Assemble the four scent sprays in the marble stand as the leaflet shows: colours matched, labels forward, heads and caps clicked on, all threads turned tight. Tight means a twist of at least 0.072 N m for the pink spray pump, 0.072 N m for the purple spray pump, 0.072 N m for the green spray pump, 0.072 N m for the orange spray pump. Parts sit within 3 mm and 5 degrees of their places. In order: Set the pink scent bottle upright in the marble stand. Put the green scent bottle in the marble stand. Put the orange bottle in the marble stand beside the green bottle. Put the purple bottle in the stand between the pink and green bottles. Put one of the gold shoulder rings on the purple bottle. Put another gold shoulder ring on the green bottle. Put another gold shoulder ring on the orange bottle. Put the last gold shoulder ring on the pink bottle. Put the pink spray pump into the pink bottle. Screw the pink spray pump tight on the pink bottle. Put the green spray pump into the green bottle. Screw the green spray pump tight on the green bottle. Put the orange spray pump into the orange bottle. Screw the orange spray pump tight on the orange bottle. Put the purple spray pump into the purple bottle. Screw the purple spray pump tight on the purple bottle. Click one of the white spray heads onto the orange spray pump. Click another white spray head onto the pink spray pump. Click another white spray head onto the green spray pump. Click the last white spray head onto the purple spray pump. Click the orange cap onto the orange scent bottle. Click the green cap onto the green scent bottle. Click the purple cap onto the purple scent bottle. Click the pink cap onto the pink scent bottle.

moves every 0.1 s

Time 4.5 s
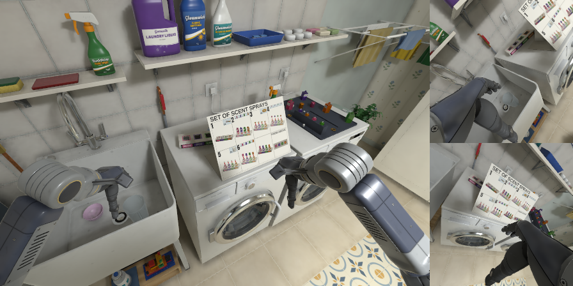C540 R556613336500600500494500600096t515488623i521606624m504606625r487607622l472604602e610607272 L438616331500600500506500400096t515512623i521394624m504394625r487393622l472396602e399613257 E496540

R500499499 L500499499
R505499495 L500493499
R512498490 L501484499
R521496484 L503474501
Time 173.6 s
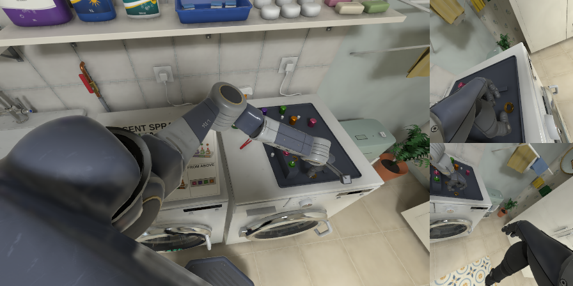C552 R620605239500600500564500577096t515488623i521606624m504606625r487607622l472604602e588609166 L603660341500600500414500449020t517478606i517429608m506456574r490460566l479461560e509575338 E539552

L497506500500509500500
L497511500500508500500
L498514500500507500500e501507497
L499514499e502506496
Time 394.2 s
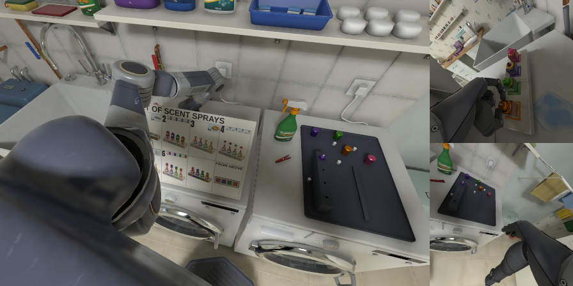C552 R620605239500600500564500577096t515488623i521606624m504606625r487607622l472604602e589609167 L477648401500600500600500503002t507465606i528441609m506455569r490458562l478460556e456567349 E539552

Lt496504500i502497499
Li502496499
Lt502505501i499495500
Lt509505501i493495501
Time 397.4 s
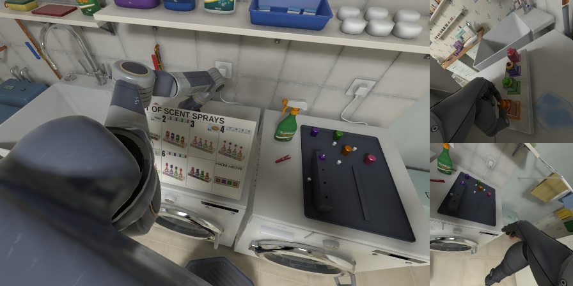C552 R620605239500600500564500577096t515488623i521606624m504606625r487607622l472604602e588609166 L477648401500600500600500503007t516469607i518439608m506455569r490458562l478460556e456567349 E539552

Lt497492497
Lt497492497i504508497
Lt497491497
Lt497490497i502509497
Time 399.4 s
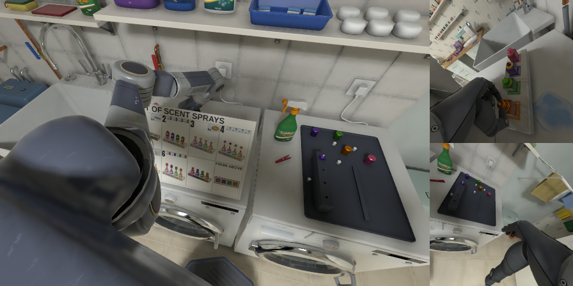C552 R620605238500600500564500577096t515488623i521606624m504606625r487607622l472604602e588609166 L477648401500600500600500503007t516469606i519439608m506455569r490458562l478460556e456567349 E539552

Lt497492497i504508497
Lt497491497i504508497
Lt497491498i502509497
Lt498490498i501509497
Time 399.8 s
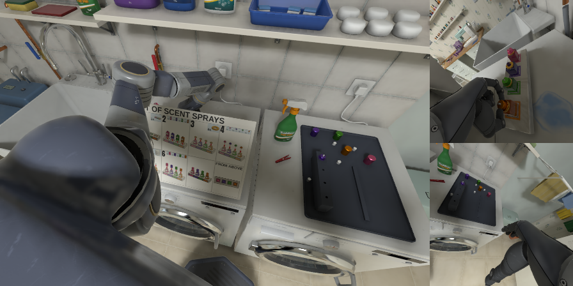C552 R620605239500600500564500577096t515488623i521606624m504606625r487607622l472604602e588609166 L477648401500600500600500503004t509467607i525441608m506455569r490458562l478460556e456567349 E539552

hold
Lt497500500i503500500
Lt496503500i503496500
Li503495500
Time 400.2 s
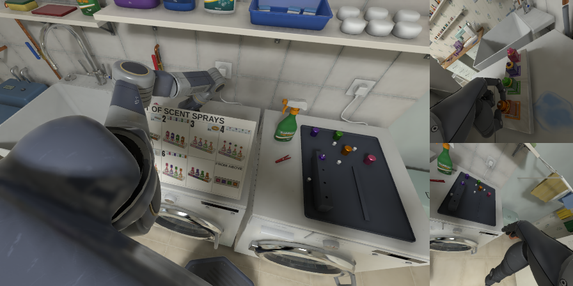C552 R620605239500600500564500577096t515488623i521606624m504606625r487607622l472604602e588609166 L477648400500600500600500503005t505467607i529440608m506455569r490458562l478460556e456567349 E539552

Lt501504500i500495500
Lt507505500i494495500
Lt512505500i489495500
Lt512503500i489497500
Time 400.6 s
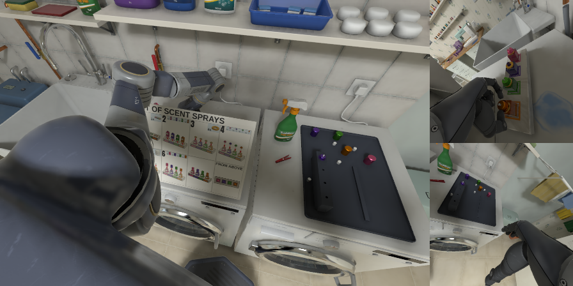C552 R620605238500600500564500577096t515488623i521606624m504606625r487607622l472604602e589609166 L477648400500600500600500503013t513472607i522434608m506455569r490458562l478460556e456567349 E539552

Lt508499500i494501500
Lt503495499i498506499
Lt501491498i501510498
Lt499491498i502510497
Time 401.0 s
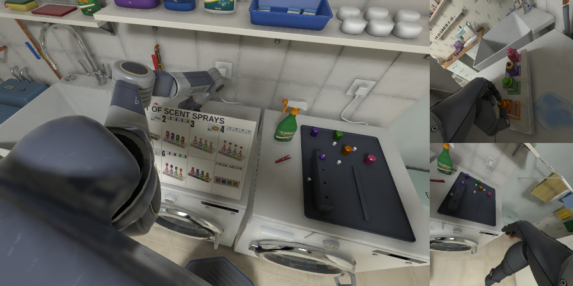C552 R620605238500600500564500577096t515488623i521606624m504606625r487607622l472604602e588609166 L477648400500600500600500503009t518470606i518437608m506455569r490458562l478460556e456567349 E539552

Lt498493498
Lt498493498
Lt497493497i502507497
Li503507497
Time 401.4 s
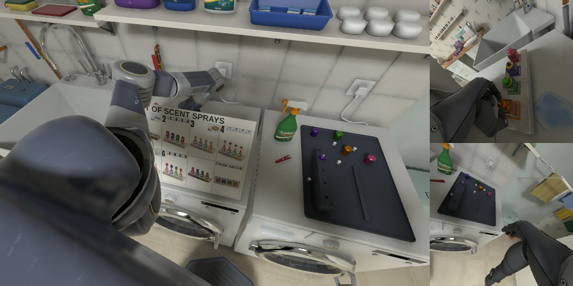C552 R620605239500600500564500577096t515488623i521606624m504606625r487607622l472604602e588609166 L477648400500600500600500503007t514468607i520439608m506455569r490458562l478460556e456567349 E539552

Lt497492497i503508497
Lt497491497i503509497
Lt498490498i502509497
hold
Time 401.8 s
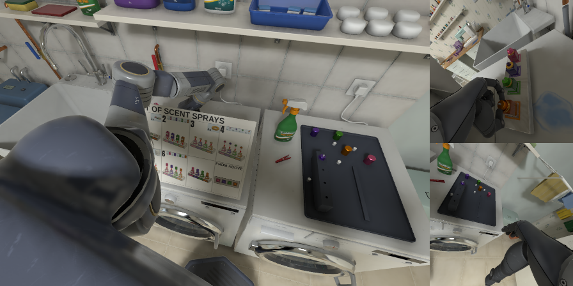C552 R620605239500600500564500577096t515488623i521606624m504606625r487607622l472604602e588609166 L477648401500600500600500503003t508466607i526442608m506455569r490458562l478460556e456567349 E539552

Lt498499500i503501500
Lt497502500i504498500
Lt496504500i504496500
L499501499t499504500i502495500
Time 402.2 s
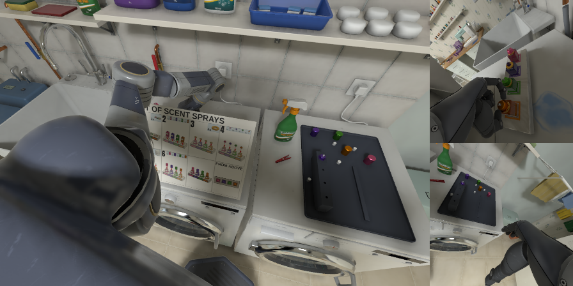C552 R620605238500600500564500577096t515488623i521606624m504606625r487607622l472604602e588609166 L477648400500600500600500503006t505468607i530439608m506455569r490458562l478460556e456567349 E539552

Lt504504500i496494500
Lt510504500i490495500
Lt513504501i488496500
Lt510501501i492500500
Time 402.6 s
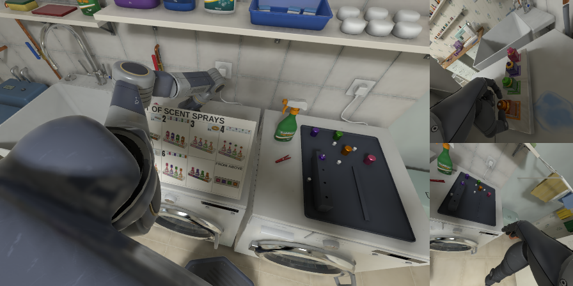C552 R620605239500600500564500577096t515488623i521606624m504606625r487607622l472604602e588609167 L477649400500600500600500503014t515473607i519433608m506455569r490458562l478460556e456567349 E539552

Lt505497499i497505499
Lt502493499i500509498
Lt501490498i501510497
Lt499492498
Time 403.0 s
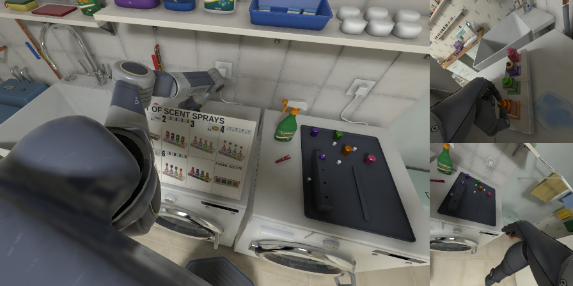C552 R620605239500600500564500577096t515488623i521606624m504606625r487607622l472604602e588609166 L477649401500600500600500503009t518470607i518437608m506455569r490458562l478460556e456567349 E539552

Lt498492498i502509497
Li503509496
Lt497492497
Lt497491497i504510496
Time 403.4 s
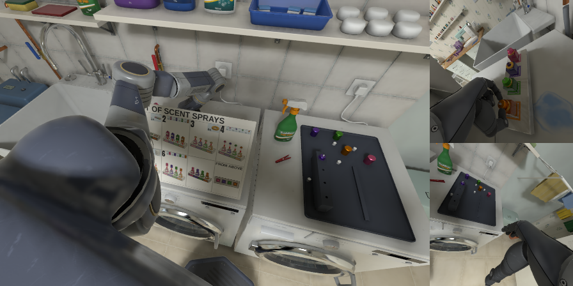C552 R620605239500600500564500577096t515488623i521606624m504606625r487607622l472604602e588609167 L477648401500600500600500503006t514468607i520439608m506455569r490458562l478460556e456567349 E539552

Lt496491497
Lt498491498i503509497
Lt499490498
hold
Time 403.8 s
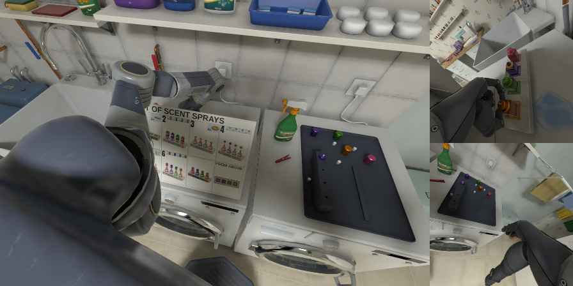C552 R620605239500600500564500577096t515488623i521606624m504606625r487607622l472604602e588609167 L477648401500600500600500503002t508466607i527442608m506455569r490458562l478460556e456567349 E539552

Lt497501500i503499500
Lt496504500i504496500
Lt497505500
Lt502505500i499494500
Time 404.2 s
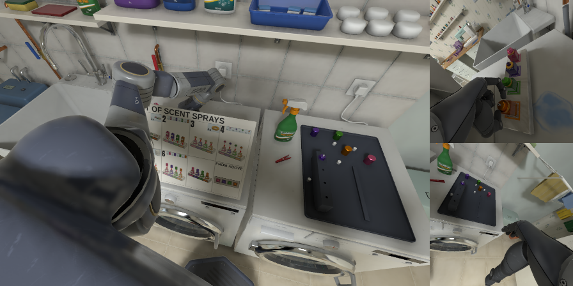C552 R620605238500600500564500577096t515488623i521606624m504606625r487607622l472604602e588609166 L477649400500600500600500503007t504468606i530439608m506455569r490458562l478460556e456567349 E539552

Lt508505500i492494500
Lt513504501i488495500
Lt511502500i490498500
Lt507499500i495503500
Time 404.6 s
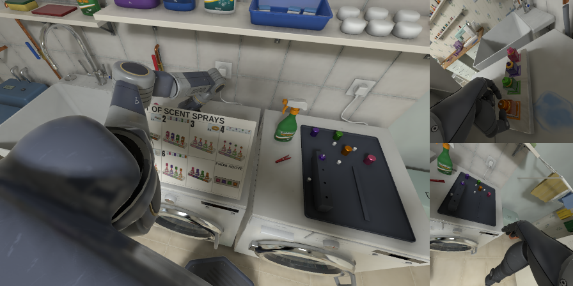C552 R620605239500600500564500577096t515488623i521606624m504606625r487607622l472604602e588609166 L477649400500600500600500503014t517473607i518433608m506455569r490458562l478460556e456567349 E539552

Lt503494499i499508499
Lt501491498i501511497
Lt499491498i502509497
Lt498492498
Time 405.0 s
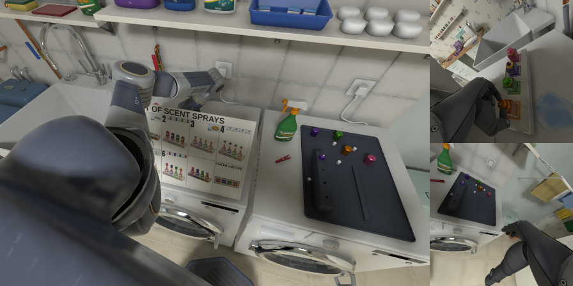C552 R620605239500600500564500577096t515488623i521606624m504606625r487607622l472604602e588609166 L477649401500600500600500503009t517470607i518437609m506455569r490458562l478460556e456567349 E539552

hold
Lt498492497i503509496
Lt497491497
Lt497491497i504510496
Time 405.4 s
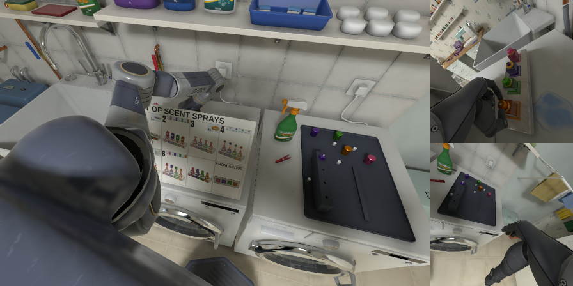C552 R620605239500600500564500577096t515488623i521606624m504606625r487607622l472604602e588609167 L477648401500600500600500503008t513469607i521438609m506455569r490458562l478460556e456567349 E539552

Lt497490497
Lt498490497i502509496
Li500508497
Lt498500500i503501500
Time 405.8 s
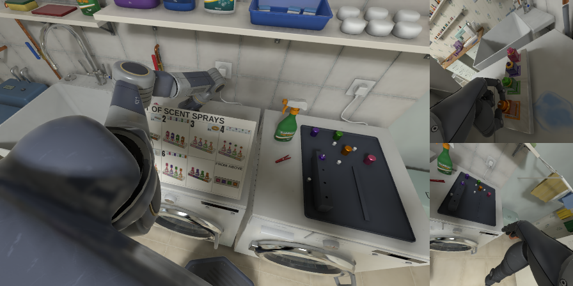C552 R620605239500600500564500577096t515488623i521606624m504606625r487607622l472604602e588609166 L477649400500600500600500503002t507465606i527442608m506455569r490458562l478460556e456567349 E539552

Lt497503500i503497500
Lt496505500i503496500
Lt500504500i501495500
Lt506504500i495494500
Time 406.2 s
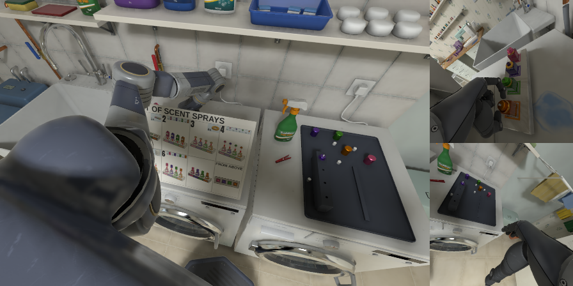C552 R620605238500600500564500577096t515488623i521606624m504606625r487607622l472604602e589609166 L477649400500600500600500503008t505470606i530438608m506455569r490458562l478460556e456567348 E539552

Lt512504500i490494500
Lt513503500i489496500
Lt509500500i493500500
Lt504496499i498506499
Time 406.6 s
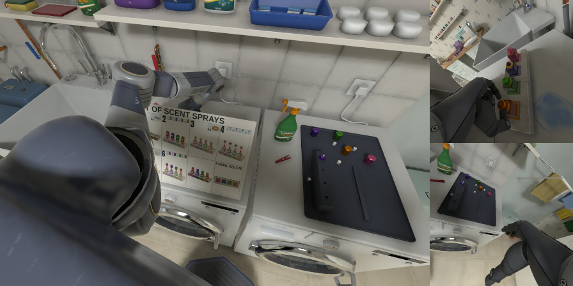C552 R620605238500600500564500577096t515488623i521606624m504606625r487607622l472604602e588609166 L477649400500600500600500503013t518472606i518434608m506455569r490458562l478460556e456567349 E539552

Lt501491498i501510498
Lt500491498i501510498
Lt498493499i501507498
Lt497493498
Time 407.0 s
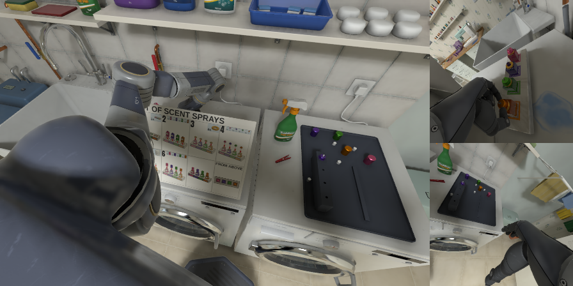C552 R620605238500600500564500577096t515488623i521606624m504606625r487607622l472604602e588609166 L477649401500600500600500503007t518469607i518439608m506455569r490458562l478460556e456567349 E539552

Lt497493498i502507497
Lt497493497i503508497
Lt497492497i504508497
Lt497491497i503508497
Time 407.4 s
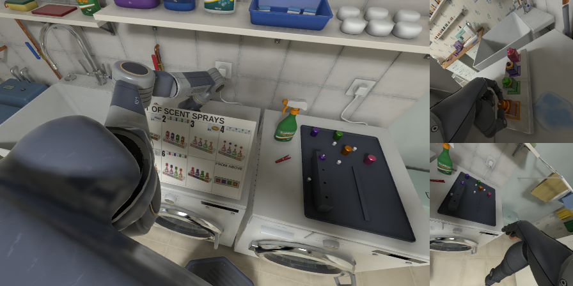C552 R620605238500600500564500577096t515488623i521606624m504606625r487607622l472604602e588609166 L477649400500600500600500503006t512468607i523440608m506455569r490458562l478460556e456567349 E539552

Lt498490498i502508497
Lt499490498i500508497
Lt500490497
Lt497501500i503499500
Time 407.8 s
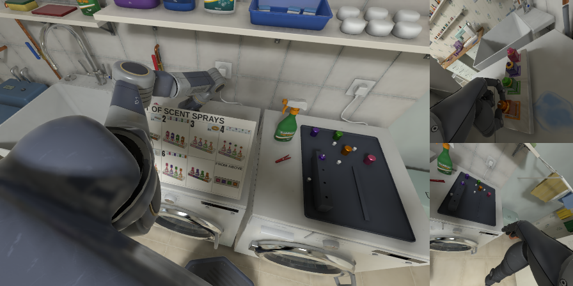C552 R620605239500600500564500577096t515488623i521606624m504606625r487607622l472604602e588609166 L477648401500600500600500503002t507465607i527442608m506455569r490458562l478460556e456567349 E539552

Lt496504500i504496500
Lt498505500
Lt503505500i498494500
Lt509505500i491494500
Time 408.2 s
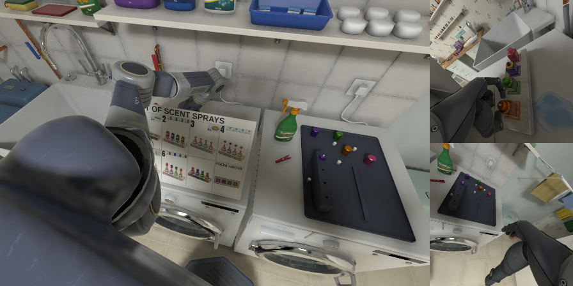C552 R620605238500600500564500577096t515488623i521606624m504606625r487607622l472604602e589609166 L477649400500600500600500503010t506470606i528436608m506455569r490458562l478460556e456567349 E539552

Lt513504500i488495500
Lt511501500i491499500
Lt506497499i496504499
Lt502493498i500509498
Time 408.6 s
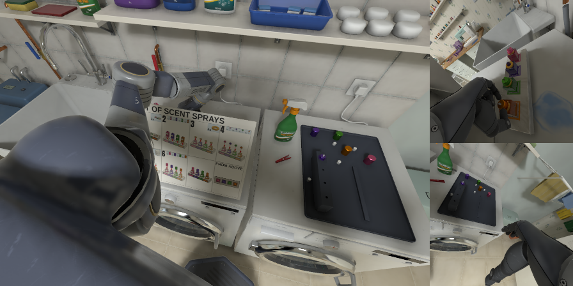C552 R620605238500600500564500577096t515488623i521606624m504606625r487607622l472604602e588609166 L477649400500600500600500503011t519471606i518436608m506455569r490458562l478460556e456567349 E539552

Lt500491498i501511497
Lt498492498
hold
Lt497493498i502507497
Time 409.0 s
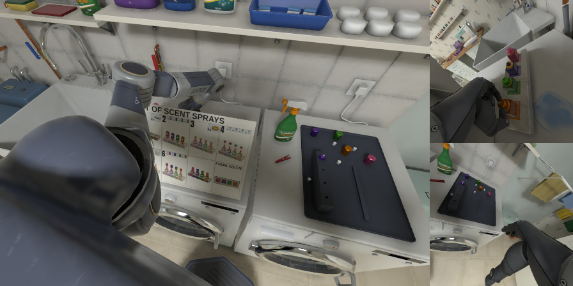C552 R620605238500600500564500577096t515488623i521606624m504606625r487607622l472604602e588609166 L477649400500600500600500503007t517469607i518439608m506455569r490458562l478460556e456567349 E539552

Lt497493498i503507497
L499500499t497492497i504508497
Lt497491497i504508497
Lt498491497i503509497
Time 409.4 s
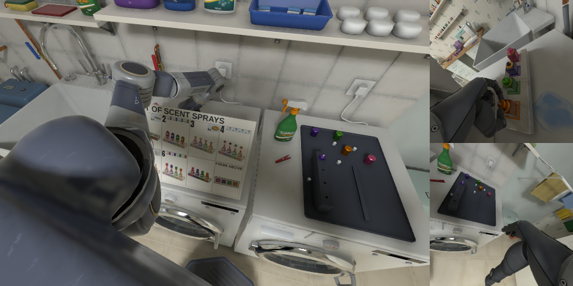C552 R620605238500600500564500577096t515488623i521606624m504606625r487607622l472604602e588609166 L477649400500600500600500503005t511468607i524440608m506455569r490458562l478460556e456567349 E539552

Lt498490498
Li499508497
Lt497500500i502500500
Lt497503500i504497500
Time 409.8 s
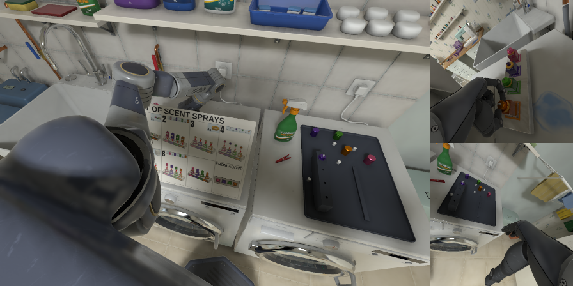C552 R620605239500600500564500577096t515488623i521606624m504606625r487607622l472604602e588609166 L477649400500600500600500503002t506466607i528442608m506455569r490458562l478460556e456567349 E539552

Lt497505500i504495500
Lt501504500i500494500
Lt507504500i494494500
Lt512504500i488495500
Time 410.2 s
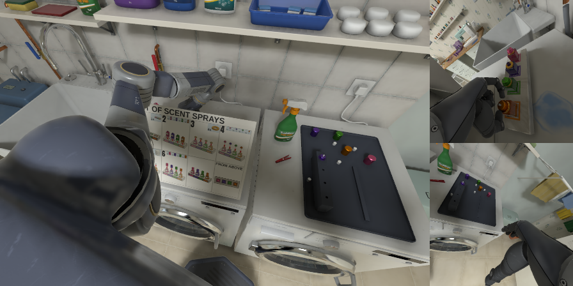C552 R620605238500600500564500577096t515488623i521606624m504606625r487607622l472604602e589609166 L477649400500600500600500503011t509471607i526435608m506455569r490458562l478460556e456567349 E539552

Lt512503500i489497500
Lt508500500i494502500
Lt504495499i499507499
Lt501491498i501511497
